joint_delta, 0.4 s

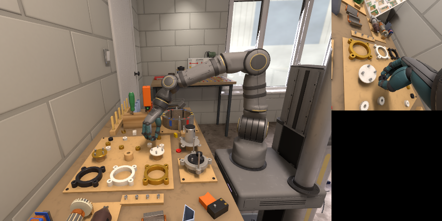R joints -58 -2 -63 111 32 45 -60, 467 40 77, -1 -1 -100, 80 59 -1, 12, tips 13 26 104, 21 50 105, 6 51 106. Torso joints 427. Base. Camera 418 614 383, -1 -94 -33, -100 2 -3

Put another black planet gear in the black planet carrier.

R605243802658187466844488t501514496i499493498m499492497 B500500500
